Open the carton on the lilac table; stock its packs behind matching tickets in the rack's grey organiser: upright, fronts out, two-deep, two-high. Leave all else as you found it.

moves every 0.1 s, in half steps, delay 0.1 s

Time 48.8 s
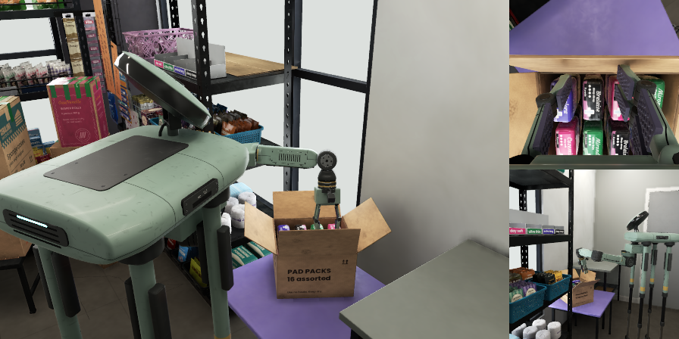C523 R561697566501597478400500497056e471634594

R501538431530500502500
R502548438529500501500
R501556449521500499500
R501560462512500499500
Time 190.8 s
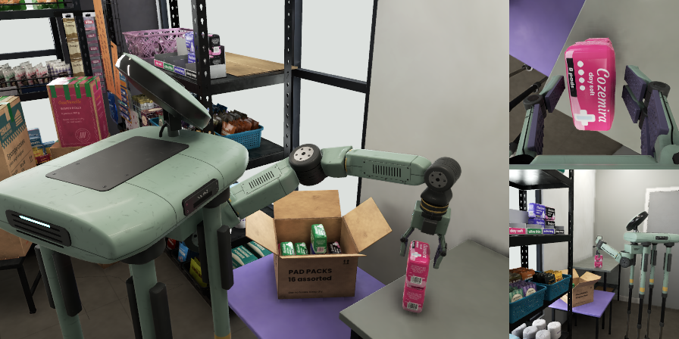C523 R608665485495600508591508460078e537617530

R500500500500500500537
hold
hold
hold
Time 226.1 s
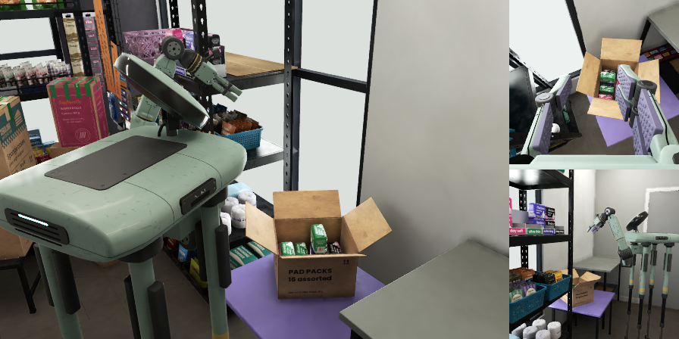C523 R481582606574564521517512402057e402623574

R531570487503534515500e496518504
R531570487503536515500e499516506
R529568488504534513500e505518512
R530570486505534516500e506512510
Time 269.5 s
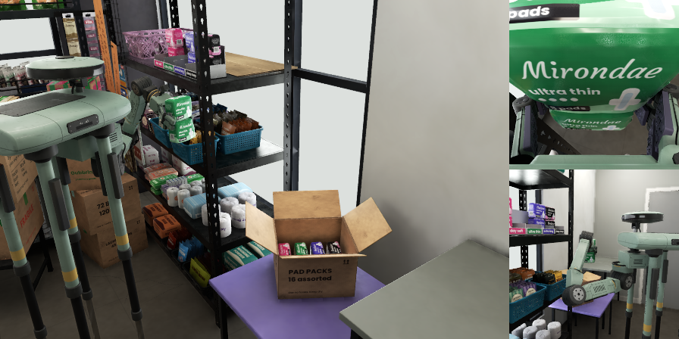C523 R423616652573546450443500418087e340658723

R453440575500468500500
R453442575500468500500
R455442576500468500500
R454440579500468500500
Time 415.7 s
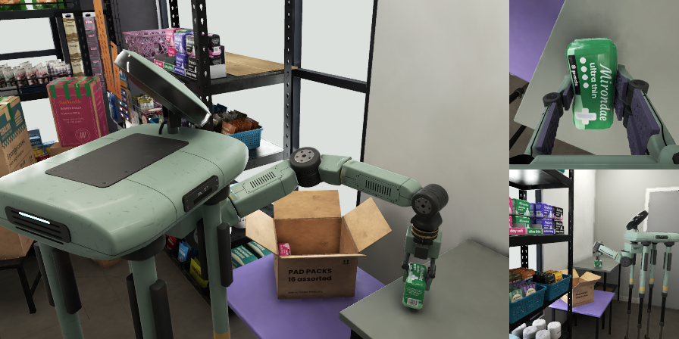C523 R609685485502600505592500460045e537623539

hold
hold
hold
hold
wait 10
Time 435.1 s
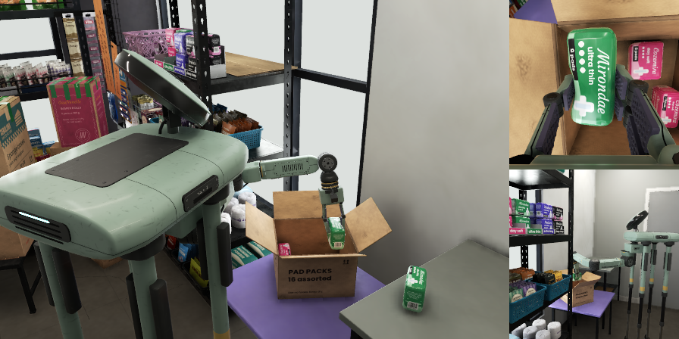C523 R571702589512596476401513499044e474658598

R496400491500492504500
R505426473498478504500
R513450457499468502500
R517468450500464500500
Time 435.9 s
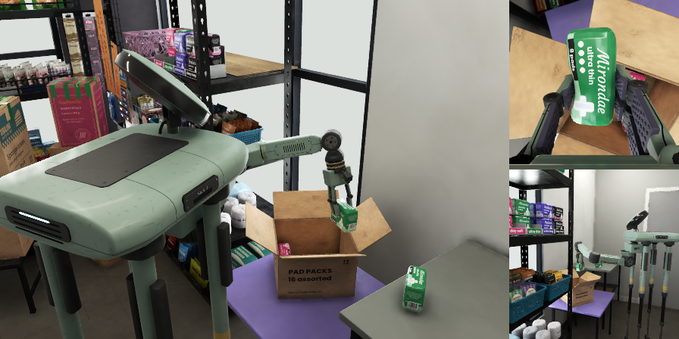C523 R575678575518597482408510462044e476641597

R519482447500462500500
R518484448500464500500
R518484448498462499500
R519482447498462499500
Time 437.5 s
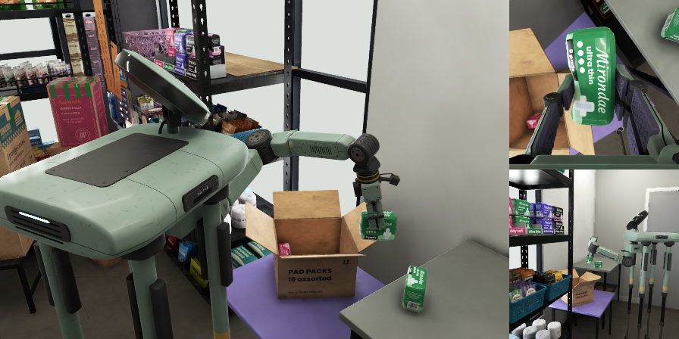C523 R591663530524597508495510401044e504622580

R518482448500462500500
R518482448500462500500
R518482448500462500500e546490450
R518486448501464498500e552508452
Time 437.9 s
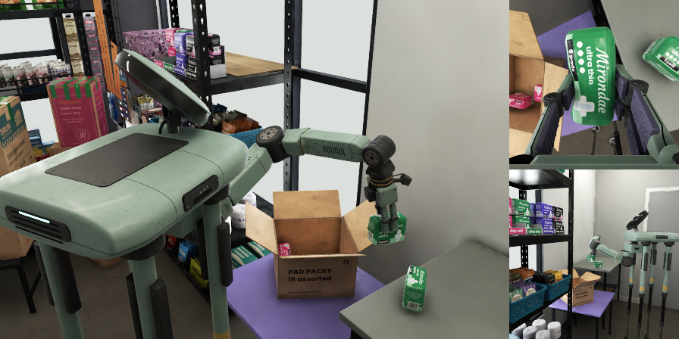C523 R595659519521597515524510403044e514616569

R518490448501462498500e549506449
R516492447500462500500
R517494446498462499500
R518498448499464497500
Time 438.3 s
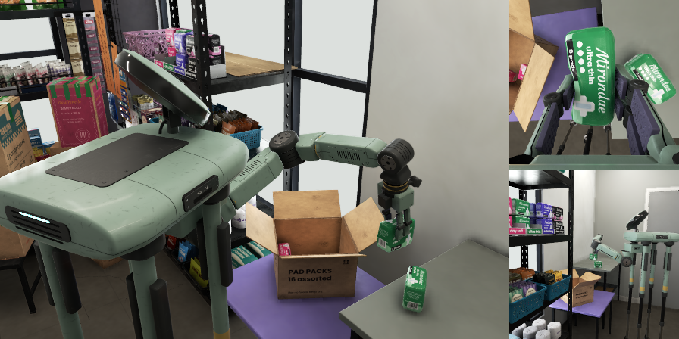C523 R598657508516597520550510414044e524616558

R518500448501462498500
R518500448500462500500
R517500446500462500500
R517500446500462500500
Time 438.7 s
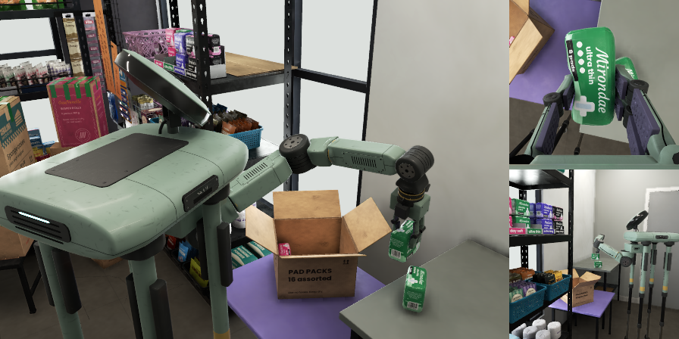C523 R603657495509597524575510434044e533615541

R518500448500464500500
R518500448500464500500
R514510455501468498500e517504441
R508528471501480498500e512508468
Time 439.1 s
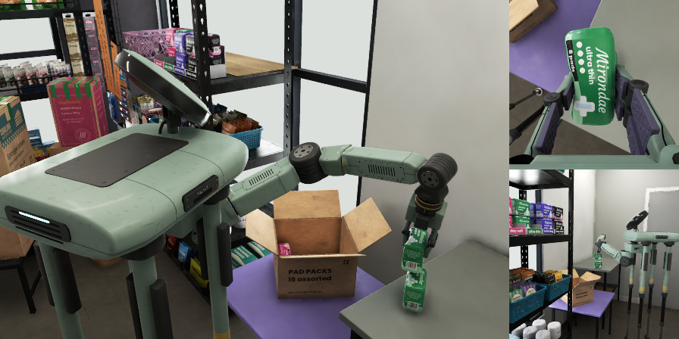C523 R606658485502597526588510454044e537616530

R505538487498490499500e508514493
R502536496
R500522500
R500508500
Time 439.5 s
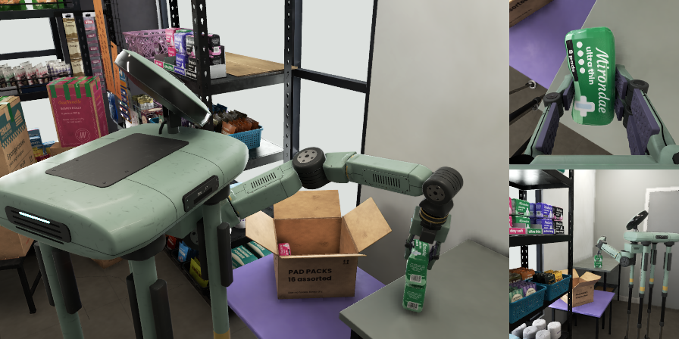C523 R607665482501597526591510460044e539619526

hold
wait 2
R500502500500500500540
R500502500500500500540
R500500500500500500540
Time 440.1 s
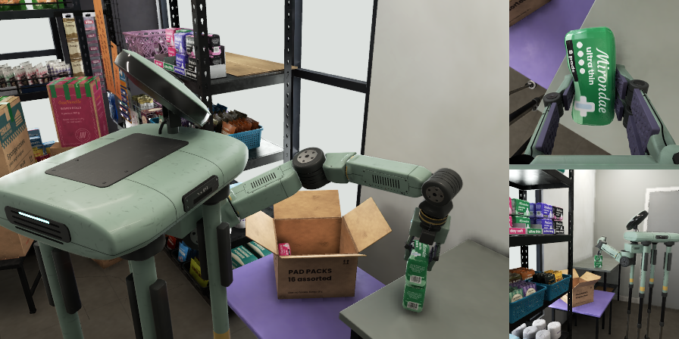C523 R607665482501597525591510460045e539619526

R500500500500500500540
R500500500500500500540
R500500500500500500540
R500500500500500500540
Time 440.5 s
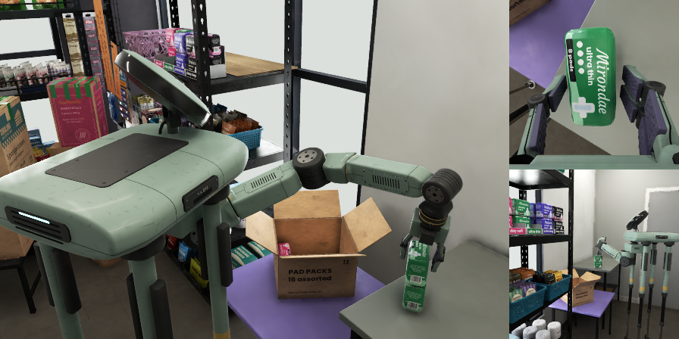C523 R607665482501597525591510460073e539619526

R500500500500500500538
hold
hold
hold
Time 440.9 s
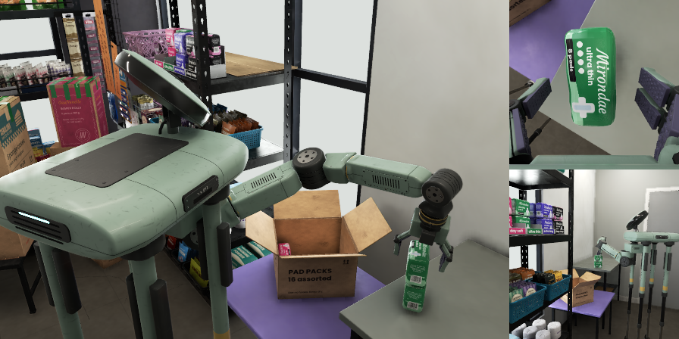C523 R607665482501597525591510460108e539619526

hold
hold
hold
R500496500
R500472500
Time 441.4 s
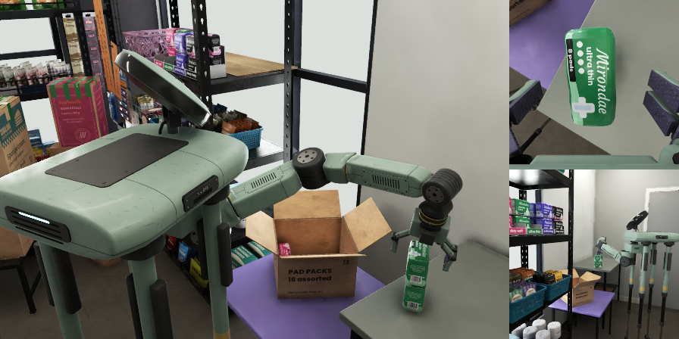C523 R607665482501597525591510460119e539619526

R500446500
R496442503502510496500
R493456505503522490500
R492478507502530488500
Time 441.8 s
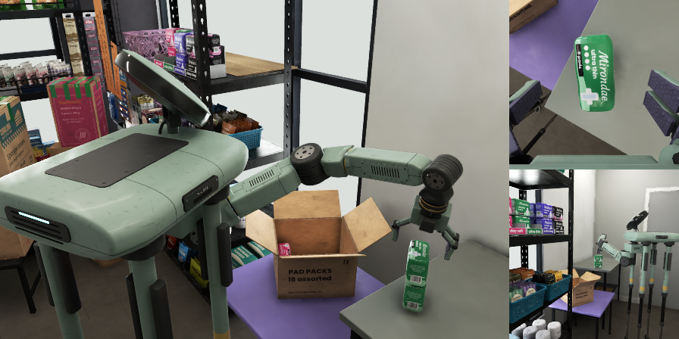C523 R606656483504596526589508455119e538615525

R492492507502532488500
R492502507504534488500
R492504507504534488500e486502549
R490504506502534488500e490516554
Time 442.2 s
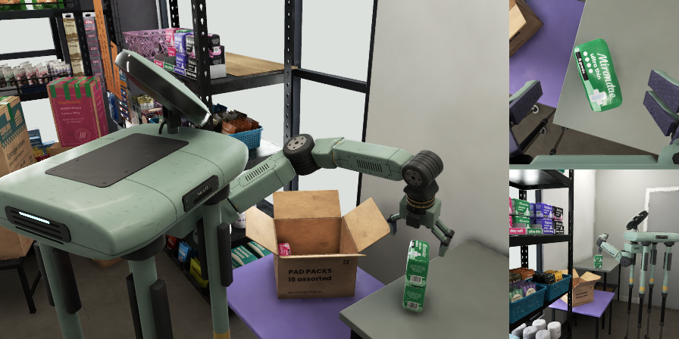C523 R605654484520595525576502435119e534611534

R492502507502532488500e488516550
R492502507502534488500e482510547
R491502504502534488500e486518549
R490502506502534488500e490530549
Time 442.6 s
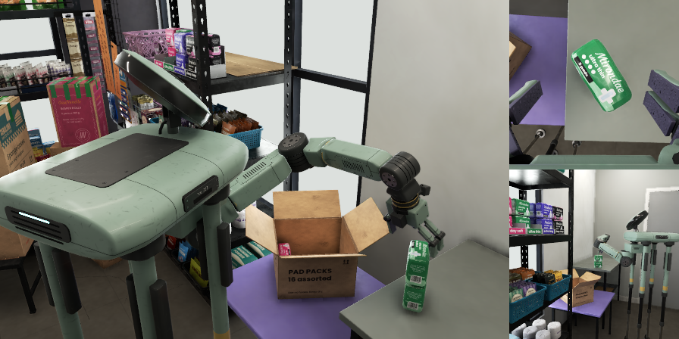C523 R603654486535592520557496418119e531613545

R492502507502532488500e487528547
R492502507502532488500
R490502506502534488500
R490504506502534488500
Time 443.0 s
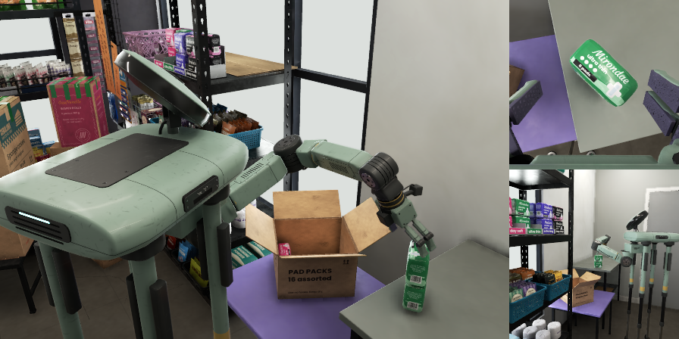C523 R601655487547587511535493406119e527618555

R490504506502534488500
R493502505502532488500
R493502505502532488500
R490502506502534488500
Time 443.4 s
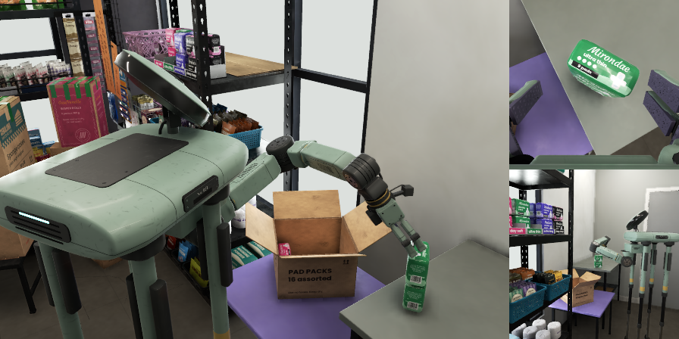C523 R599655488557582500510493401119e522622565

R490502506502534488500
R490502506503532486500
R490504506503532486500
R491504504502534488500
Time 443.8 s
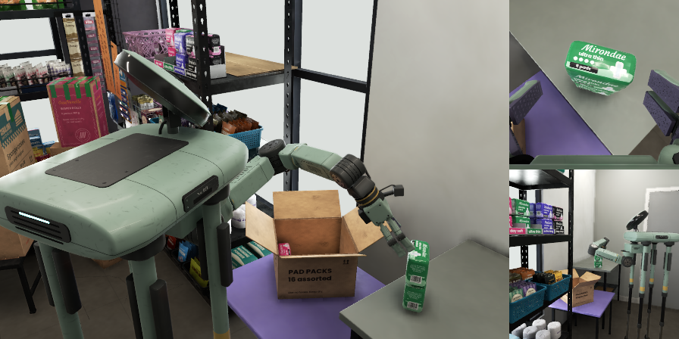C523 R596656489564575485481496402119e514630576

R491510504501532485500
R494538503498526481500
R498568504494520477500
R502588501490512472500e467606533
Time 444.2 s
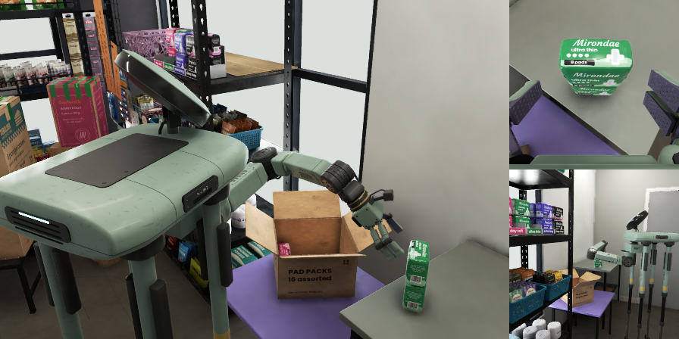C523 R595661490568568472463499407119e509638582

R503590499490504472500
R502576496491500478500
R501554498492500485500
R501530498496500491500
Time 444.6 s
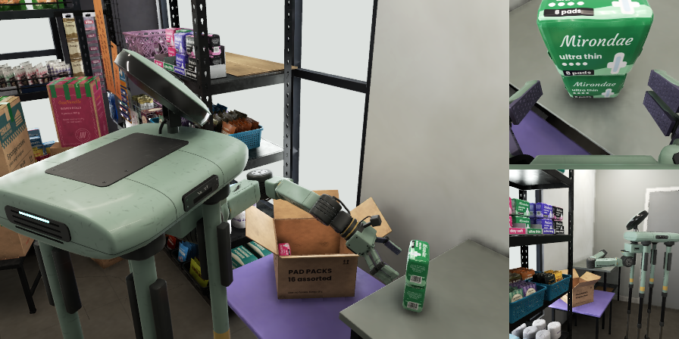C523 R596678490578552466460500409119e503660587

hold
hold
hold
R521506490500494500500
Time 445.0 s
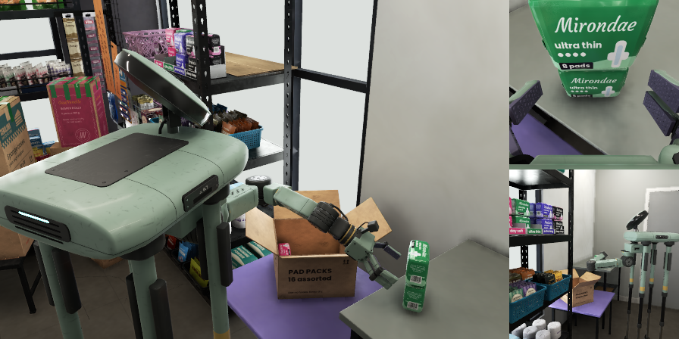C523 R596681490579550465460500409119e501666588

R541512481500490500500
R547514479499492502500
R542510484
R540508484
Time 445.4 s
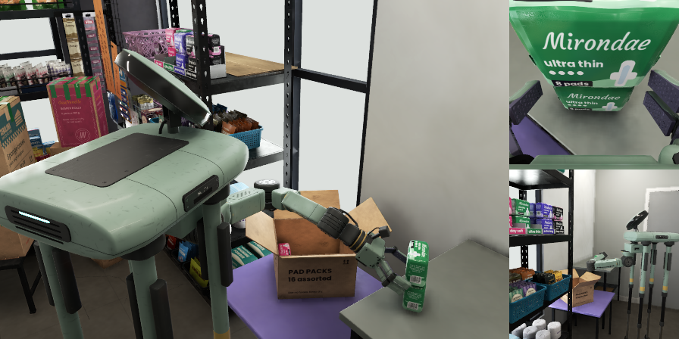C523 R603683486581550469464499407119e508668583

R537508485
R522504491
hold
hold
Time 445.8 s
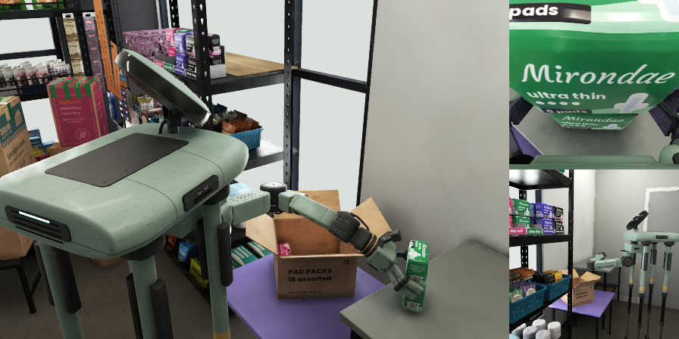C523 R610684484581550469464499407119e514668579

hold
hold
R500500500500500500466
hold
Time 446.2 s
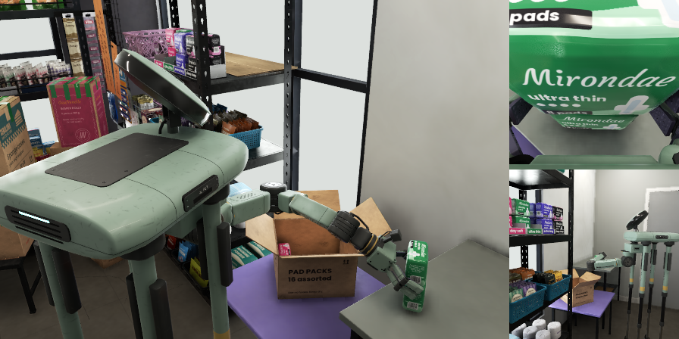C523 R610684484581550469464499407119e513668579

hold
hold
hold
hold
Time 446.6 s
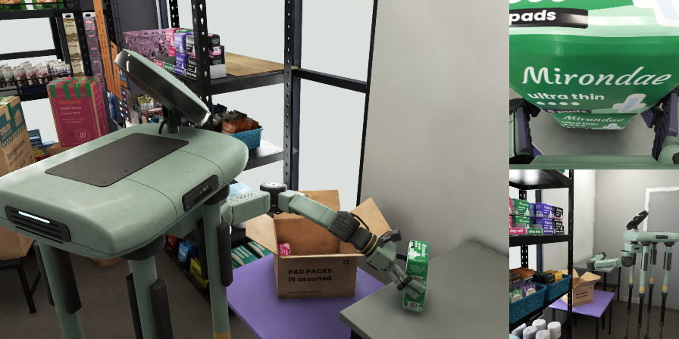C523 R610684484581550469464499407094e513668579

hold
hold
hold
hold
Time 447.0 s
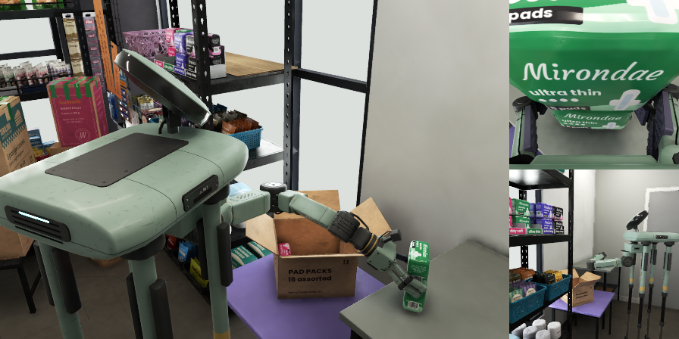C523 R610684484581550469464499407087e513668579

hold
hold
R500502500
hold
hold
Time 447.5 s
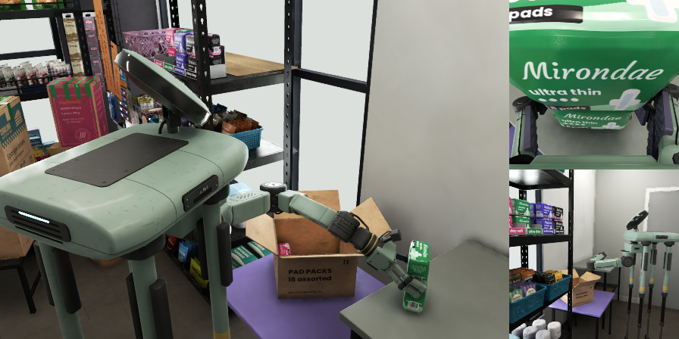C523 R610684484581550469464499407087e513668579

hold
R500480500e504478500
R500456500
R500434500
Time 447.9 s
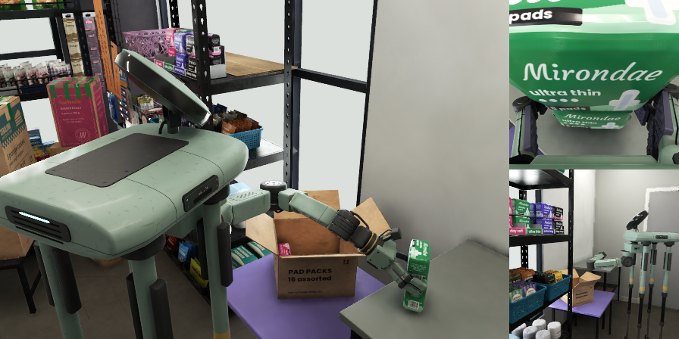C523 R610682484581550469464499407087e514667579

R497424501
R482414509501502498500
R461414518501506498500
R438426529498508499500
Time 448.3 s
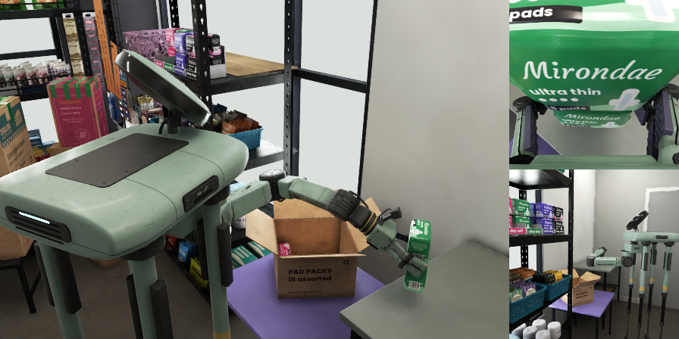C523 R607665485581550468463500407087e514657580

R420440537498512499500
R411450542498512499500
R410452543501512498500
R411452542501514498500e407486540
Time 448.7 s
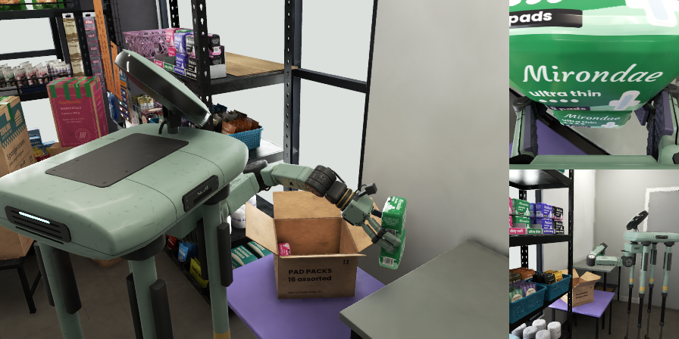C523 R590652493578549462456499410087e501652589

R412452540498514499500e408496534
R411450542498514499500
R411450542498512499500
R411450542500512500500
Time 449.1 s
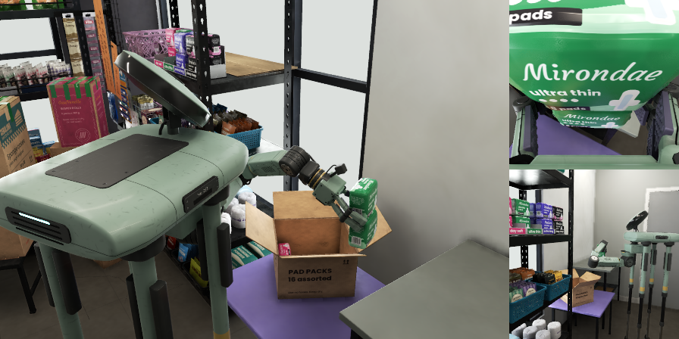C523 R571642502575548454448500415087e481652596

R411452542500514500500
R410450543498514499500
R410450543498514499500
R414452541498514499500e453534500
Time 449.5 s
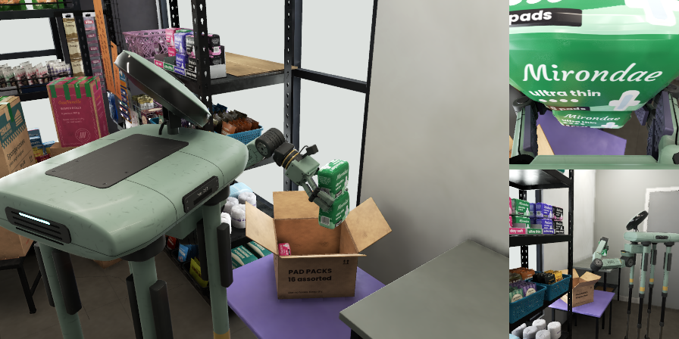C523 R549630512570547447440500420087e461658599

R417454538498512499500e463526497
R434464531500510500500
R451474524499508502500
R476486512
